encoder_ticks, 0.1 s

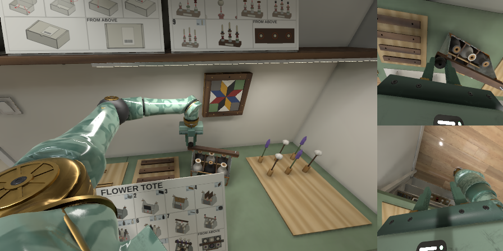R joints 70 96 -75 123 -124 97 -87, 312 -454 1041, 1 -2 -100, -100 8 -1, 48. L joints 86 59 -92 85 -123 97 -140, 498 395 1009, 0 0 -100, 68 -73 0, 26. Torso joints 409. Base. Head 42 34. Camera 109 59 1465, 61 56 -56, 67 -74 0
2842,3137,1190,3447,634,3154,1059,48,3030,2719,1003,3012,651,3156,451,26,409,0,0,2048,2527,2435

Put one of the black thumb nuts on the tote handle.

2842,3137,1190,3447,634,3154,1060,49,3040,2719,988,3011,660,3149,324,36,409,0,0,2048,2527,2435
